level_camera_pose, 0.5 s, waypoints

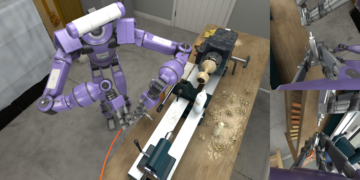R -110 926 478, 37 70 -61, 68 -65 -33, 20. L -23 958 564, -45 88 -16, -70 -23 68, 22. Camera 1050, -4 79 61, 100 6 0
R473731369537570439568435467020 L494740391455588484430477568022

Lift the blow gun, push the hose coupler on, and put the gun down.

R474732371537570439568435467000 L493739390455588484431477568000
